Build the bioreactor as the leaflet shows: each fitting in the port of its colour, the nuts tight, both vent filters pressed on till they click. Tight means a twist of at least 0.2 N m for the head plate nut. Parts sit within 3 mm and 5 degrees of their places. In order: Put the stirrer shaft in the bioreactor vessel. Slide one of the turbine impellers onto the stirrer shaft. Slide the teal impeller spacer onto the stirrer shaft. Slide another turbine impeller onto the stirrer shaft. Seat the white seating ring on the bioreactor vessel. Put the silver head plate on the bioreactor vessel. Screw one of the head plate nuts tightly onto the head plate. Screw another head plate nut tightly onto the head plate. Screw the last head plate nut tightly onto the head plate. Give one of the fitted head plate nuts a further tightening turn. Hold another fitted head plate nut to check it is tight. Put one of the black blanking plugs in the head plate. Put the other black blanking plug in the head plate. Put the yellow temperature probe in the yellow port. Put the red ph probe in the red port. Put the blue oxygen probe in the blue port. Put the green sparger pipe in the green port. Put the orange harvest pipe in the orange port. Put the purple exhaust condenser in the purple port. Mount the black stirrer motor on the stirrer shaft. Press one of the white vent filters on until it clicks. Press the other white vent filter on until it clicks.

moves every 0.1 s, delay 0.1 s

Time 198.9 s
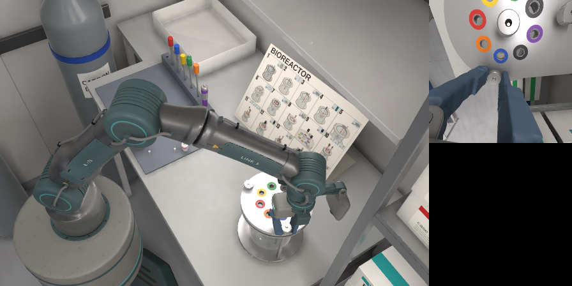C553 R548758374500600501599500512024e459662391

hold
hold
R499498501500492500510
R499498503500481500507
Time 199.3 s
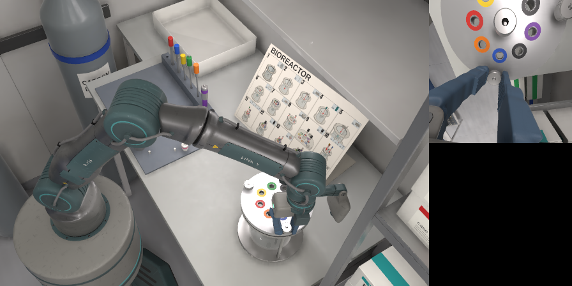C553 R548758374500600501600500508024e459662391

R498498505500463500500
R497499506500449500500
R495499505500441500500
R493498505500439500500
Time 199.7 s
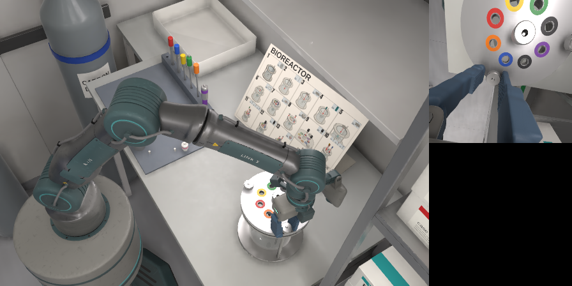C553 R548758376500600500586500552031e459662391

R492498504500439500500
R491498502500439500500
R491499500500439500500
R491498499500440500500
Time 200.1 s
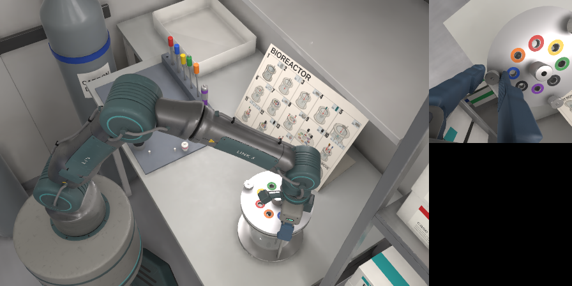C553 R545758377500600500517500598031e457660392

R491499498500440500500
R492498496500439501500
R492499494500439501500
R494499493500440500500
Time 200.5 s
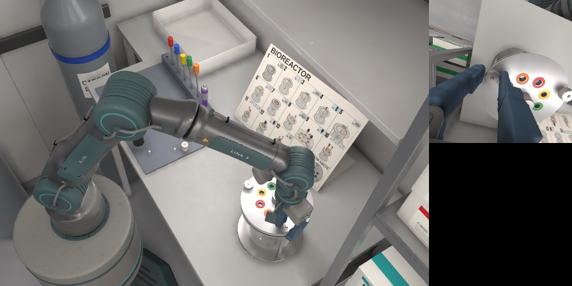C553 R542758377501600500437500578031e454659392

R495499492500440500500
R497498492500439500500
R499498492500439500500
R501499493500440500500
